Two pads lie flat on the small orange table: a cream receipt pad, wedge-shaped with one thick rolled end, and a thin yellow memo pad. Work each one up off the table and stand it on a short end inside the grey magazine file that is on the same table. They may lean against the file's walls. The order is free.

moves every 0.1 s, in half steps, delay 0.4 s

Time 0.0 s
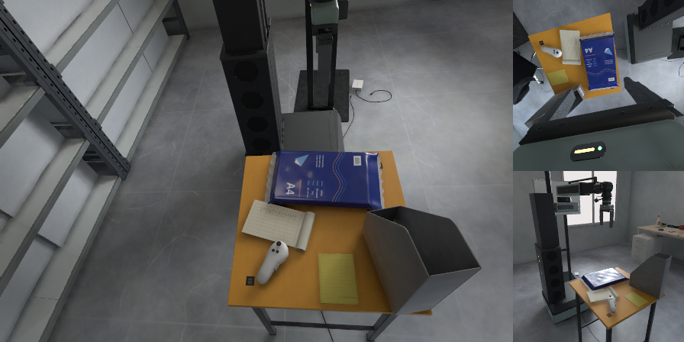C552 R524605403500600500507500600110e523538428

hold
R498500483493492502500
R494498457484480504500
R492496434475470508500
R487490419470464513500
R489484413467460517500
R491478411465458518500
R492472416466458520500
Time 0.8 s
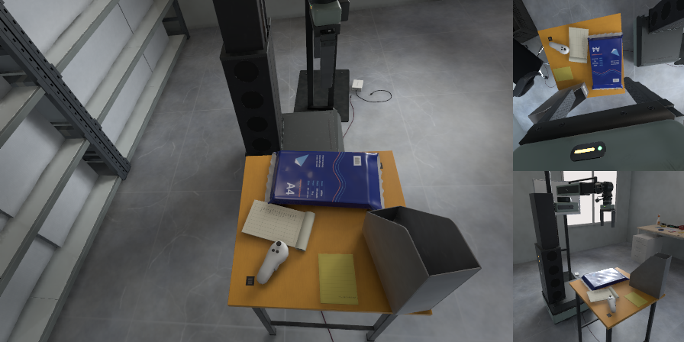C552 R523605392497599486490513599110e524538427

R492466418467460525500
R495462419467460525500
R497456421469460527500
R498452425468462529500
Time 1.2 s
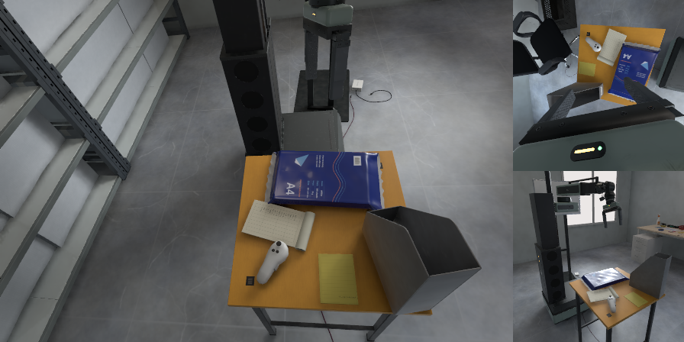C552 R521601376492593465462530587110e525538425

R501448428470464530500
R504444433470464532500
R508442436469466534500
R511438439470466536500
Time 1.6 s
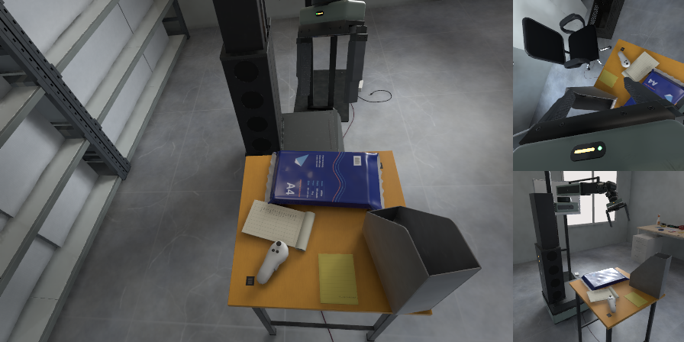C552 R521593359489581442432537564110e527538423

R514434442470468536500
R515432448470470538500
R518430453470470538500
R518438461473474535500
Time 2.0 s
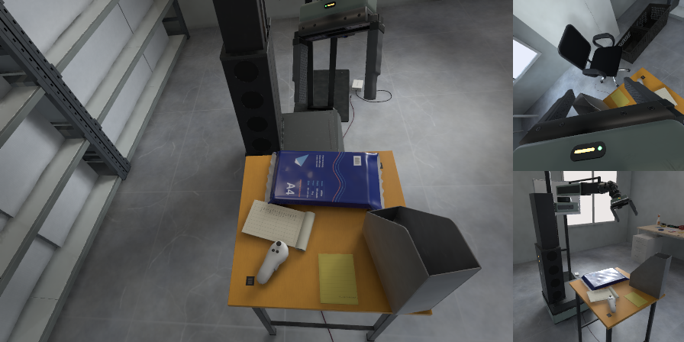C552 R522579343489561422409525533110e528538421

R515450471479482526500
R510468484486490515500
R503484495494496507500
R500494500
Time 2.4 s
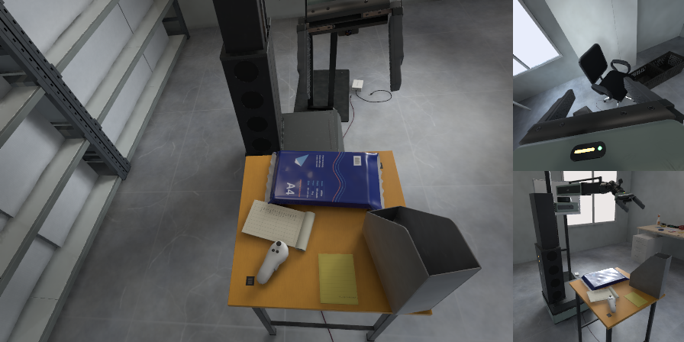C552 R526567334492542410401505511110e529538420

hold
hold
R500500500
R500506500e500508500
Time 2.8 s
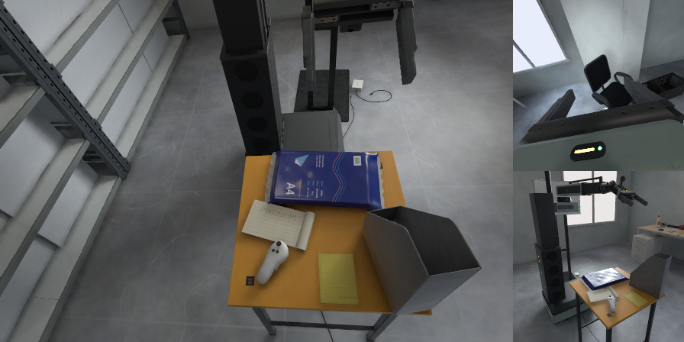C552 R527564333493538408400500508110e530538419

R500516500e500518500
R500526500e500528500
R500532500e500536500
R500540500e500538500
R500548500e499542498
R500554500e499544498
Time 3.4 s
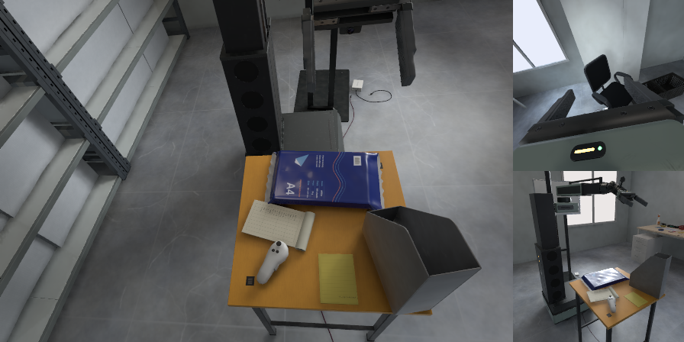C552 R527566333493538408400500508110e530541419

R500554500e499544498
R500552500e500544498
R500548500e500544500
R502548500e500544500
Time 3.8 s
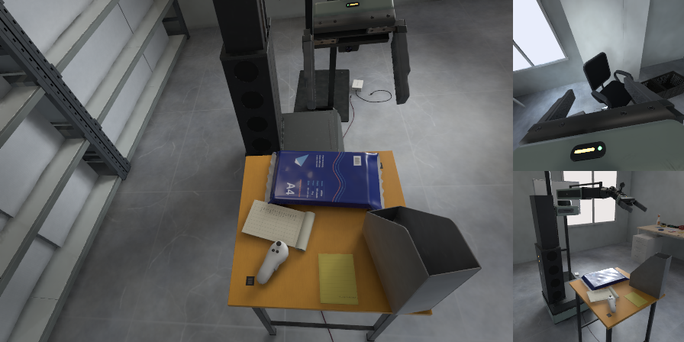C552 R527577333493539408400500508110e530551419

R502548500e500544500
R500548500e500544500
R500548500e498544500
R500548500e498544500
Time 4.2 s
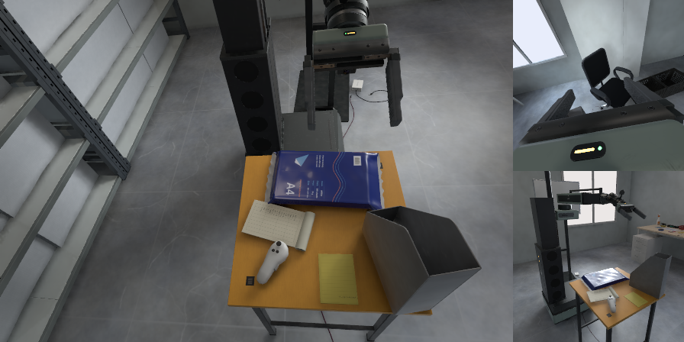C552 R527586332493539408400500508110e530561419

R500548500e500544500
R500548500e500544500
R500548500e500544500
R500548500e500544500
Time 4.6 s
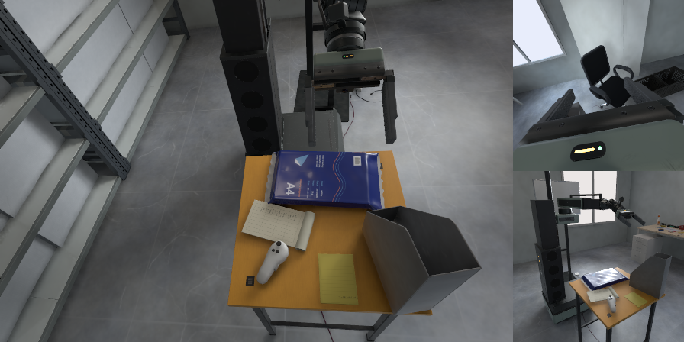C552 R527597333493539408400500508110e530571419

R500548500e500544500
R500548500e500544500
R500550500e500544500
R500548500e500544500
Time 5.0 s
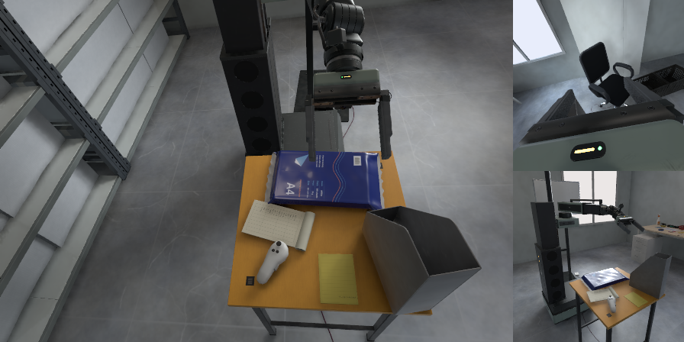C552 R527606332493539408400500508110e530581419

R500548500e500544500
R500548500e500544500
R500548500e500544500
R500548500e500544500
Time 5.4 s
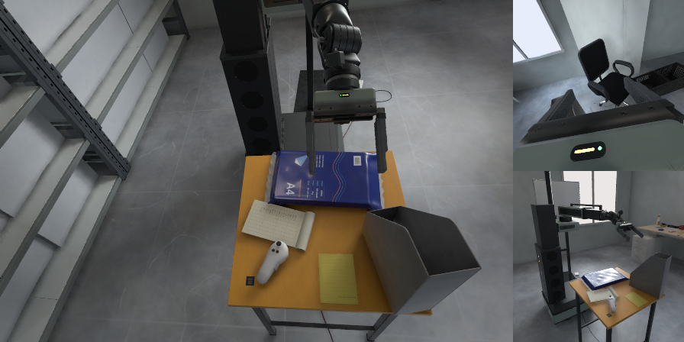C552 R527617332493539408400500508110e530591419

R500550500e500544500
R502548500e500544500
R502544500e500544502
R500540500e500544502
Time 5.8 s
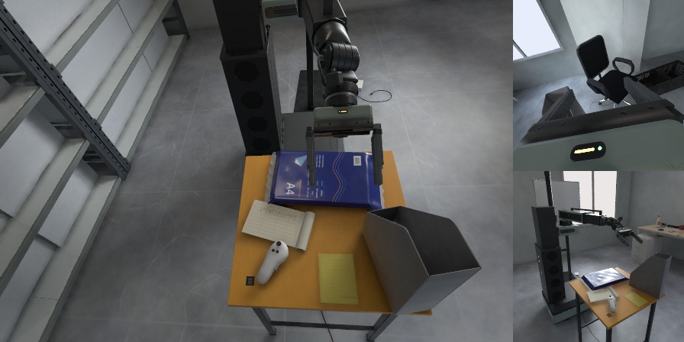C552 R527627332493539408400500508110e530601419

R500532500e499540504
R500522500e500528502
R500512500e500518502
R500506500e500508502
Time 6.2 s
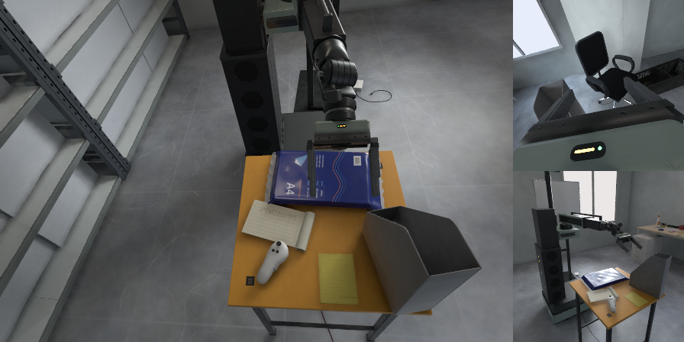C552 R527637332493539408400500508110e530611419

hold
hold
hold
R500504500
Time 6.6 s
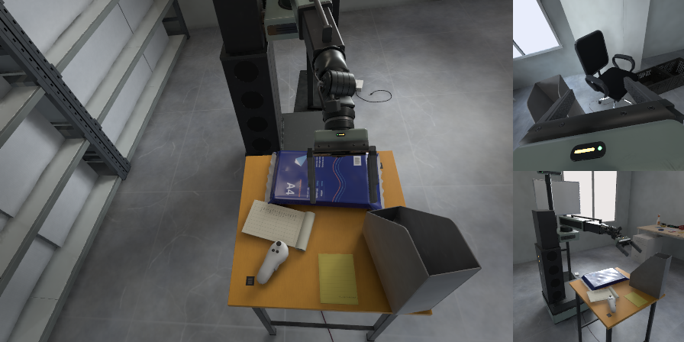C552 R527640332493538408400500508110e530614419

R500510500e500512502
R500520500e500524502
R500528500e500532502
R500536500e500536500
R500544500e500542500
R500550500e498544500
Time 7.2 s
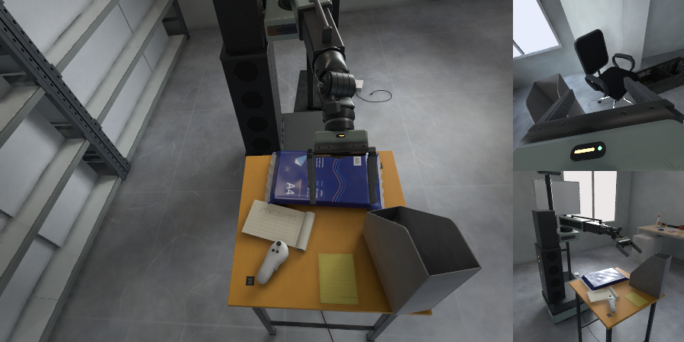C552 R527642332493538408400500508110e530617419

R500556500e499544498
R500554500e499544498
R500550500e500544500
R500548500496500501500e500544500
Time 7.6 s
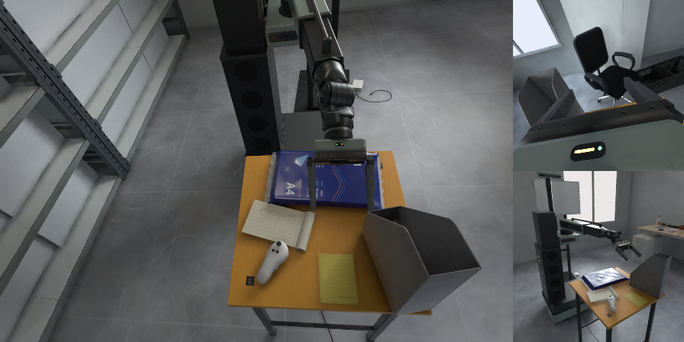C552 R527650332493538408400500508110e530625419

R500550500e500544500
R502550500e500544500
R502548500e500544500
R500548500e500544500
